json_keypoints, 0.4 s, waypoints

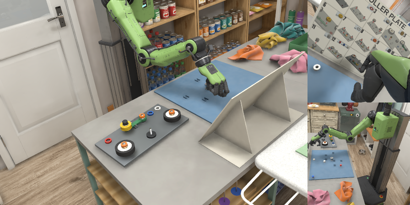R 669 -265 99, 0 0 -100, 95 -31 0, 18, tips 17 24 106, 17 70 108, 7 44 74, -10 40 66. Base. Camera 1149 -1203 760, -56 63 -54, 79 60 -12
{"arm": {"points": [668.8, -265.6, 218.7, 650.6, -259.4, 98.7, 686.7, -271.1, 98.6], "thumb": [16.7, 23.8, 106.2], "index": [16.8, 70.1, 107.6], "middle": [6.5, 43.6, 74.2], "ring": [-9.8, 40.1, 65.7]}, "base": [0.0, 0.0, 0.000]}

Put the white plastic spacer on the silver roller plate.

{"arm": {"points": [668.5, -265.5, 218.8, 650.7, -259.4, 98.8, 686.1, -271.1, 98.8], "index": [16.6, 70.6, 107.3], "middle": [6.2, 43.5, 73.3], "ring": [-9.8, 40.0, 65.7]}, "base": [0.0, 0.0, 0.134]}
